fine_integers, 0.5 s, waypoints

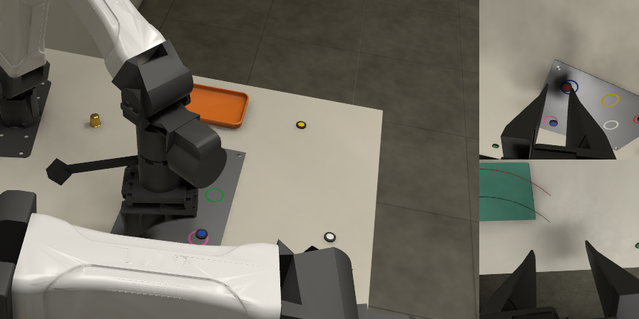R 399 -295 128, -4 6 -100, 2 100 6, 75. L 272 49 31, 3 -4 -100, 0 100 -4, 33. Camera 359 -603 804, 6 71 -70, 100 -1 8
39918,-29523,12767,-228,-30949,-903,7500,27177,4936,3127,-86,31112,-584,3263

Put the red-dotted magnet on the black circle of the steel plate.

39918,-29516,12764,-226,-30948,-903,7500,27857,5711,2524,-108,31285,-315,3263
